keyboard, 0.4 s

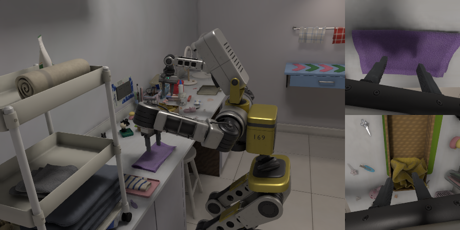R -62 564 1760, -12 99 4, -98 -12 16, 40. L -127 666 1270, 0 100 1, 59 0 81, 63. Base. Camera 1492, -2 37 93, 100 6 0

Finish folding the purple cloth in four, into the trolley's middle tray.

R> a5 r5 w50 e11 j2 L> d2 f31 w13 q10
